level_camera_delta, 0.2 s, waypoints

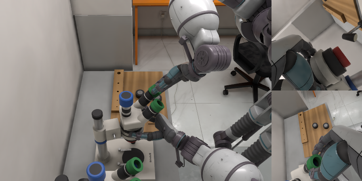R 79 692 709, -77 62 -18, 27 56 78, 35, tips 22 28 153, 33 83 154, 9 83 154. L -9 827 654, -99 -10 3, -3 0 -100, 81, tips 21 -8 153, 33 -109 155, 9 -110 155. Base. Camera 1893, 0 70 71, 100 0 0

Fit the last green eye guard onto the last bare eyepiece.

R497499499502500491485t501507499i499496499m500496499 L500500500500500500485t501473498i500513500m499513499 B500500500
